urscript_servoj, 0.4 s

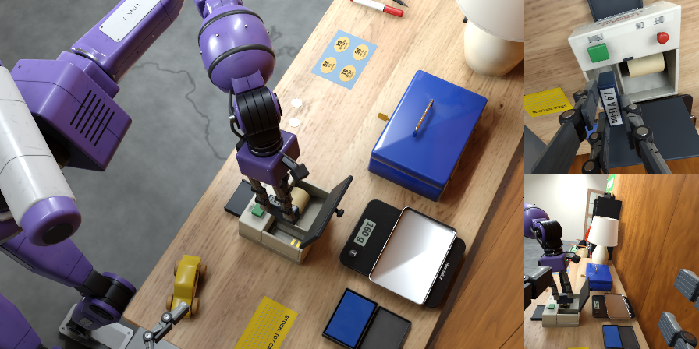R joints 75 73 -9 115 -49 44 -31, 565 -37 418, 18 98 -7, 98 -18 -4, 128. L joints -27 102 67 129 -86 73 43, 472 318 150, 25 -7 -97, 6 100 -6, 21. Torso joints 298. Camera 770 -311 1470, -24 44 -87, 87 48 1
servoj([1.3091, 1.2816, -0.1546, 2.0098, -0.8604, 0.7708, -0.5392]) # right
rq_move(0) # right
servoj([-0.4765, 1.7868, 1.1700, 2.2505, -1.4932, 1.2763, 0.7540]) # left
rq_move(212) # left
set_torso([0.298])

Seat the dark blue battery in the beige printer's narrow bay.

servoj([1.3081, 1.2811, -0.1537, 2.0096, -0.8598, 0.7711, -0.5401]) # right
servoj([-0.4773, 1.8036, 1.1553, 2.2575, -1.5014, 1.2415, 0.8385]) # left
rq_move(255) # left
